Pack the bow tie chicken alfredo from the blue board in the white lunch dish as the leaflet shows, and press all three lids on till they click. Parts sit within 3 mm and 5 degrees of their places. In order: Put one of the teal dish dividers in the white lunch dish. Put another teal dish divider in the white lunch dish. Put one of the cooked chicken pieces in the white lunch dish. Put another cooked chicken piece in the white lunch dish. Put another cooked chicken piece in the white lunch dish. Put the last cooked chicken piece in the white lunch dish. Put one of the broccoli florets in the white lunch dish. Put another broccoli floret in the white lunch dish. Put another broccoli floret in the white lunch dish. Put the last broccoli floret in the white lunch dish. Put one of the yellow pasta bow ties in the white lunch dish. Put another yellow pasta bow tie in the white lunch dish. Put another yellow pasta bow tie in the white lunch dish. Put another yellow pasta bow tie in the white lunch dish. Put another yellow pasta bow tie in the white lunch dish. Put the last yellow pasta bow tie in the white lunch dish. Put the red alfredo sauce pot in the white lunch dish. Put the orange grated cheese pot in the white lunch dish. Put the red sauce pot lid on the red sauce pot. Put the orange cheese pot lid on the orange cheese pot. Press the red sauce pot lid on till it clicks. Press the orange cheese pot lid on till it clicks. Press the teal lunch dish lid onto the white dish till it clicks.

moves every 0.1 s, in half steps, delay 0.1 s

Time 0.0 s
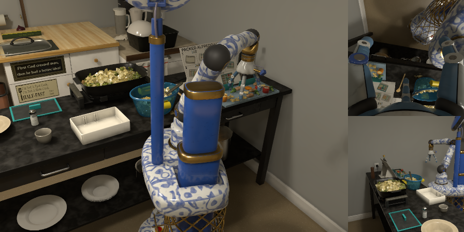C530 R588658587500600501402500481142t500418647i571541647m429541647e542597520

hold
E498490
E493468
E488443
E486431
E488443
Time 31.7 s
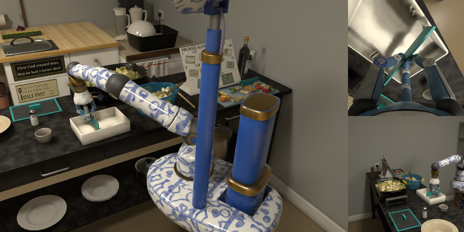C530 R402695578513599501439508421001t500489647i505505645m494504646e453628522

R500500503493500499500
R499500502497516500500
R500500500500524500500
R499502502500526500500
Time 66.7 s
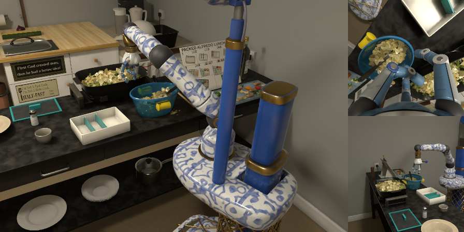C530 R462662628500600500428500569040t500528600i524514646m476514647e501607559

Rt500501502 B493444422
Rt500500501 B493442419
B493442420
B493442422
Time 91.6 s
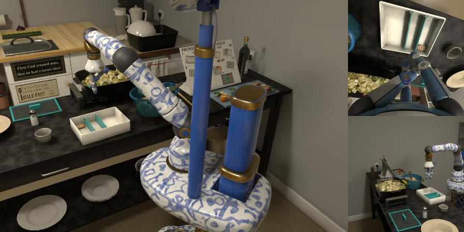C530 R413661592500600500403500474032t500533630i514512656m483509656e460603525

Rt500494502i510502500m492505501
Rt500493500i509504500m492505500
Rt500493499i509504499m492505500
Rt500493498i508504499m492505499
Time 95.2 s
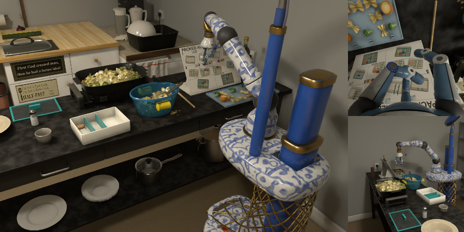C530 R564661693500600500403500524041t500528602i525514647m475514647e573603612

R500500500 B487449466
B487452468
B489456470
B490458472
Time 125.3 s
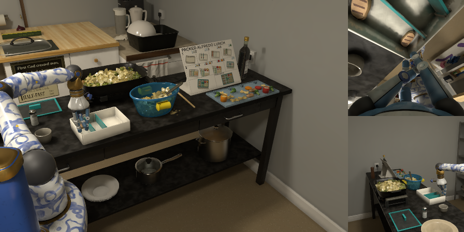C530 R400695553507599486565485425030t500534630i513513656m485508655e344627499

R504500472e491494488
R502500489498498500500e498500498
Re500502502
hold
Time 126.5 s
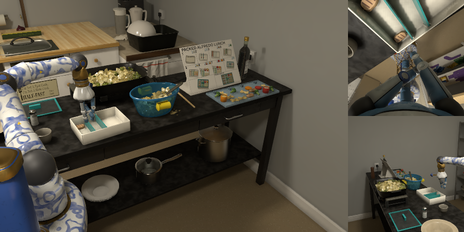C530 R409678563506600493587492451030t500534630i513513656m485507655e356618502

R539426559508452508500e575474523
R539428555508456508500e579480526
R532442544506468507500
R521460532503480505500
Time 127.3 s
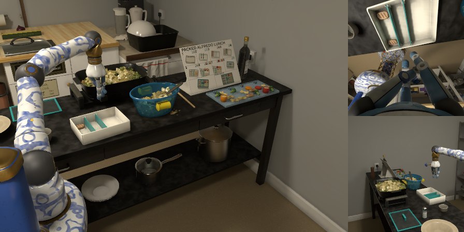C530 R418661576500600500599500484030t500534630i513513656m485507655e376614508

hold
Rt500494502i511501501m492506500
hold
Rt500494501i510501501m492505500
Rt500493500i509504500m492505499
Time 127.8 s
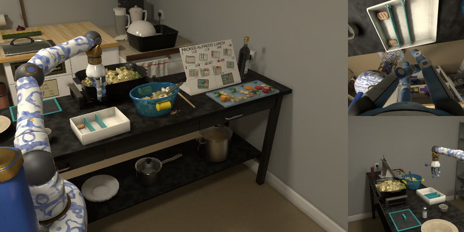C530 R418661576500600500599500484037t500528631i522513657m478512655e376614508

Rt500492499i508504500m492505499
Rt500495496i508505499m492505499
Rt500501490i508505499m493504498
Rt500504487i508505499m496502498
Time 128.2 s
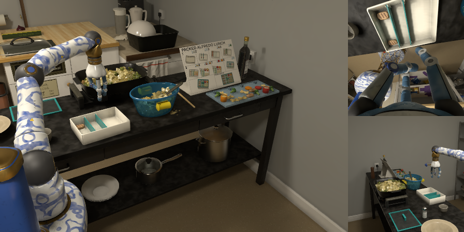C530 R418661576500600500599500484046t500523626i531518656m470517653e375614508

Ri508504498m500500498
Rt500503491i504502498m503498497
Rt500502491i500500498m504497497
Rt500502491i496498498m505497497
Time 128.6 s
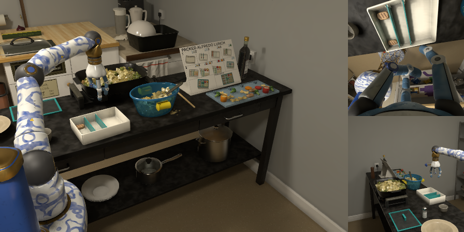C530 R418661576500600500599500484052t500527612i536521654m472516650e375614508

Rt500501491i495497498m505497497
Rt500501493i495497498 B502498499
Rt500500496i495497497 B504493499
Ri495497497 B507487499
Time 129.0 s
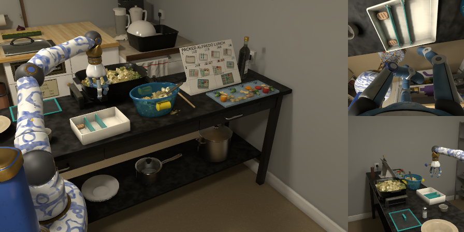C530 R419661577500600500599500484044t500529603i530517651m476513647e377614509

Ri495497497 B510482498
Ri495497497 B513477497
B516472496
B519466496
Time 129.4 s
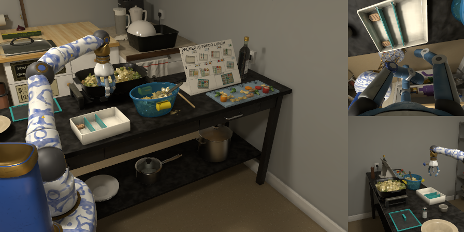C530 R430661583500600500599500483039t500528603i524514647m477513647e387614515

B522462495
B524457495
B526454495
B528450494
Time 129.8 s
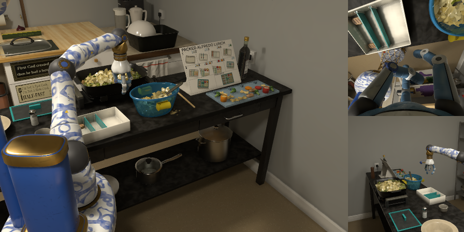C530 R449661593500600500598500482039t500528602i523513647m477513647e405614526

B530447493
B532442493
B534440493
B535438493
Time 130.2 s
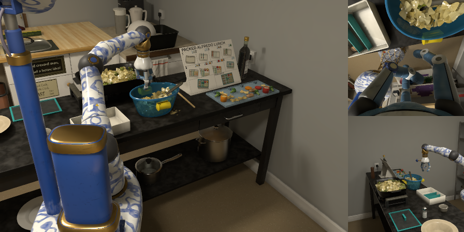C530 R476661606500600500598500480039t500528603i523513647m477513647e431614540

B535437492
B537435492
B537434492
B537434492
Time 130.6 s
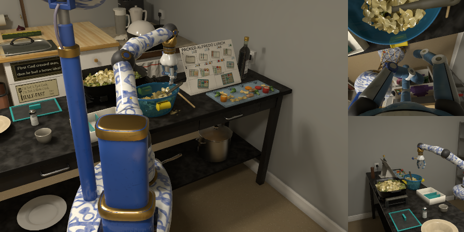C530 R511662622500600500597500477039t500528602i523513647m477513647e460614555

B537435492
B537434492
B536436492
B535437492
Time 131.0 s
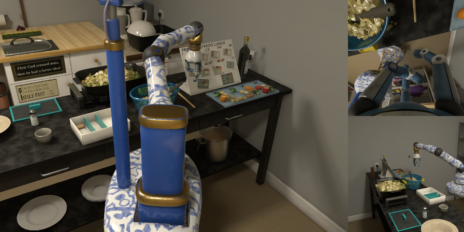C530 R539661634500600500597500475039t500528602i523513647m477513647e490614570

B534439493
B534440493
B532444493
B530446493
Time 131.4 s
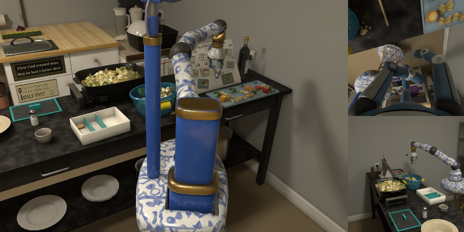C530 R568661646500600500596500473039t500528602i523513647m477513647e518614583

B527451494
B526455495
B524459495
B521463495
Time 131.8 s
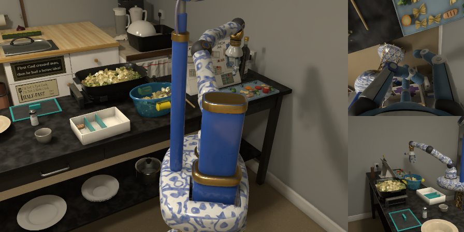C530 R591662655500600500596500471039t500528602i523513647m477513647e540614593

B518468496
B515472497
B513477497
B510483498
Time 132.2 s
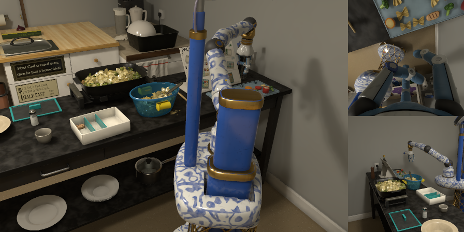C530 R605662660500600500596500470039t500528603i523513647m477513647e553614599

B507488499
B504494499
hold
hold
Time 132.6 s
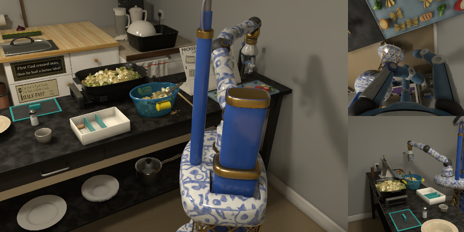C530 R609662662500600500595500470039t500528602i523513647m477513647e557614601

hold
hold
hold
hold
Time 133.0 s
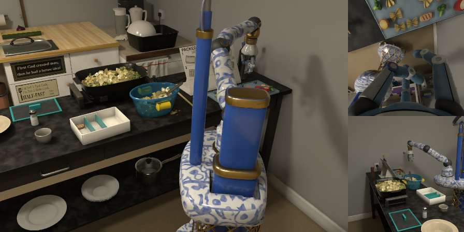C530 R609661662500600500595500470039t500528603i523513647m477513647e557614601

R512526515499486498500
R524554530498468494500
R532572539498454490500
R533576541500444489500
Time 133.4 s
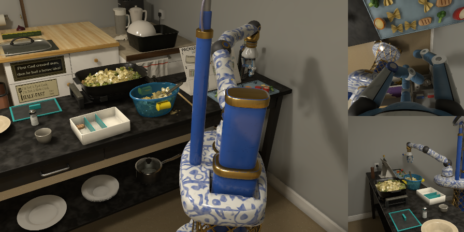C530 R613671667504600499599496490039t500528602i523513647m477513647e560619604

R533578541502438489500
R535580542503438486500e506540521
R534578541506440487500e505538519
R532574539507446489500e509536518
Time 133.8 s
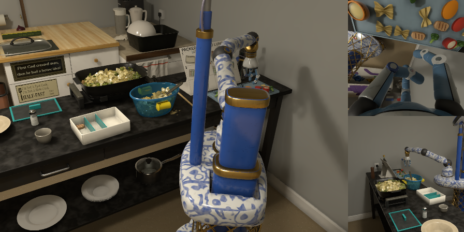C530 R620688676512599504594487533039t500528602i523513647m477513647e563627609

R527560533505460492500
R519542523504474494500
R511522511
R503506503502496499500
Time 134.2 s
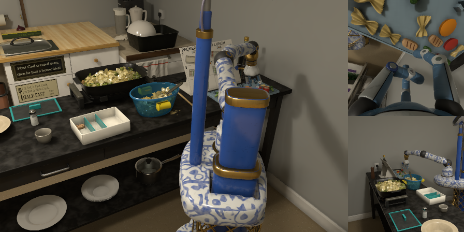C530 R624697681515599509584483551039t500528603i523513647m477513647e565632611

hold
hold
hold
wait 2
R490526508
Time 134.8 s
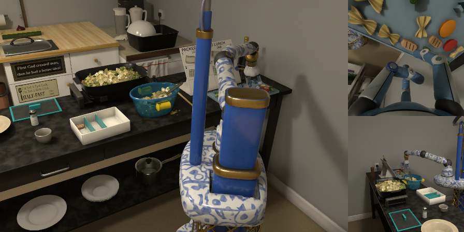C530 R624697681515599509584483552039t500528602i523513647m477513647e565632611

R482552515
R485558512499500498500
R495546504t500500499
R498532501
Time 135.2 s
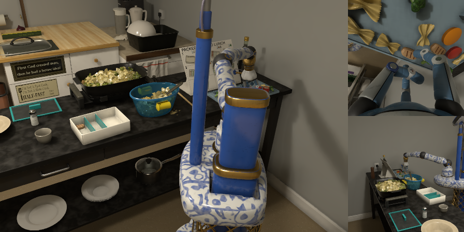C530 R621707683515598509584482552039t500528603i523513647m477513647e564637613

R500522500
R500510500t500500501
hold
R500500500
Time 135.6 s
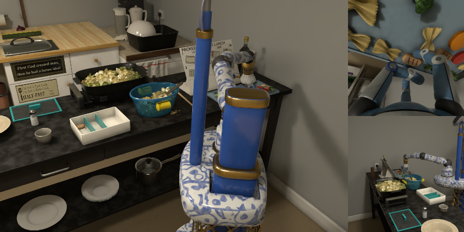C530 R621711684515598509584482552039t500528602i523513647m477513647e564638613

hold
Rt500500499
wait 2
Rt500500501i498499501m502499501
Rt500500501
Rm502499501
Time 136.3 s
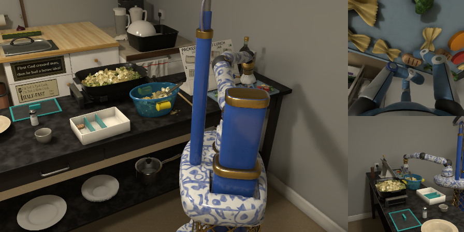C530 R621711684515598509584482552038t500528602i522513648m477513648e564638613

Ri498498500m503499500
Rt500500499i497498500m503498500
Ri497498500m504498500
Ri497499500m504498499
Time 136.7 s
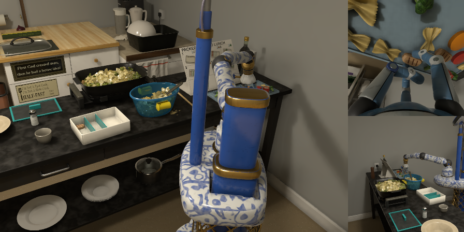C530 R621711684515598509584482552034t500528602i520511648m480511649e564638613

Ri496499499m505498499
Rt500500501
Ri496499499m504499499
hold
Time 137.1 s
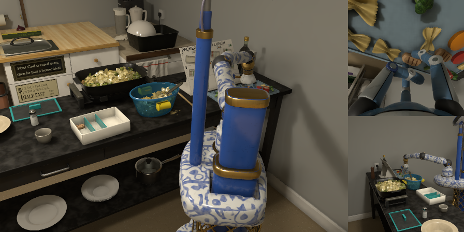C530 R621711684515598509584482552033t500528603i520511648m481510648e564638613

Rt500500499
R500494500
R497464497
R491432493500504500500
R477412483500512500500t500500501e475460484
